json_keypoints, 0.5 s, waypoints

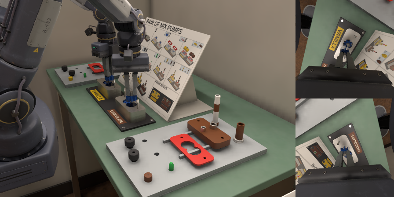R 419 -117 79, 0 0 -100, -93 38 0, 11. L 419 84 80, 0 1 -100, 93 37 0, 11. Base. Camera 83 -877 439, 42 80 -42, 88 -47 -1
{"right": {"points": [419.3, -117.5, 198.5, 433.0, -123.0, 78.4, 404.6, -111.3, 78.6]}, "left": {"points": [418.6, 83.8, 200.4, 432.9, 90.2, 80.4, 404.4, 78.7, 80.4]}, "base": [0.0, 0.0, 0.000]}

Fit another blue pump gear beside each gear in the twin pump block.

{"right": {"points": [418.7, -116.3, 185.8, 427.7, -119.4, 65.8, 409.3, -111.7, 65.9]}, "left": {"points": [419.3, 83.2, 186.7, 427.9, 86.7, 66.6, 409.4, 79.1, 66.7]}, "base": [-0.1, 0.0, 0.000]}
